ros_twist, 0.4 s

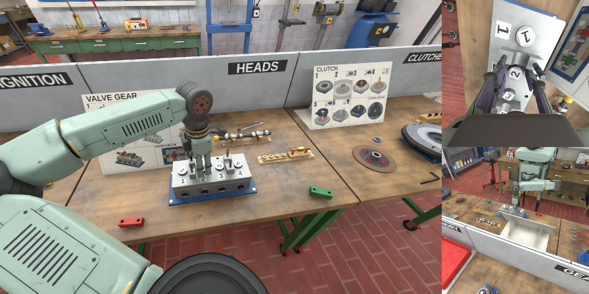R 605 -14 104, 0 0 -100, 97 23 0, 39. Base. Head -10 44. Camera 237 -14 543, 71 -12 -69, -17 -98 0

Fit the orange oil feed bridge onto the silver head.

twist: {linear: {x: 0.002, y: -0.013, z: 0.077}, angular: {x: 0.00, y: 0.00, z: 0.00}}
gripper: {position: 0.039}
cmd_vel: {linear: {x: 0.000, y: 0.000}, angular: {z: 0.000}}
head: {pan: 0.00, tilt: 0.00}
